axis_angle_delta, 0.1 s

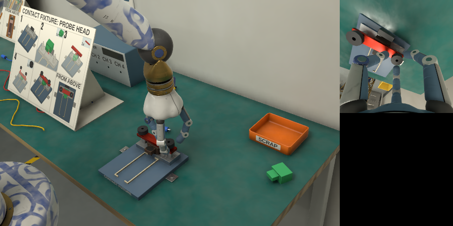R 499 -78 71, 0 0 -100, 1 -100 0, 39, tips 0 -27 146, 24 13 147, -24 14 147. Base. Camera 8 -615 651, 57 60 -57, 67 -73 -11

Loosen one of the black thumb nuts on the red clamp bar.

position: 0.0 0.0 0.0; rotation: -0.01 0.01 -1.00 28.0; gripper: 3.9; thumb: 0.0 0.0 0.0; index: 0.0 0.0 0.0; middle: 0.0 0.0 0.0
base: 0.0 0.0 0.0
